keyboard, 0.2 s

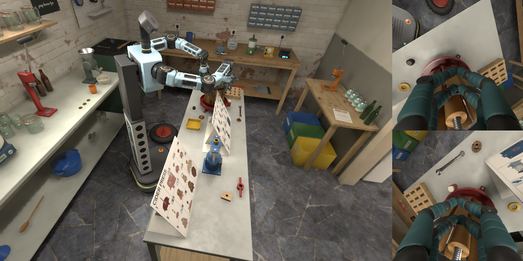R 303 784 1438, 18 97 19, -61 26 -74, 0, tips 19 -6 130, 19 7 131, -19 7 131, -19 -6 131. L 120 785 1589, 15 97 21, 61 -26 75, 0, tips 19 5 130, 19 -8 130, -19 -7 131, -19 7 131. Base. Camera 1022, 4 66 75, 100 -6 0

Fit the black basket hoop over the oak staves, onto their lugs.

R> a1 f5 L> f4
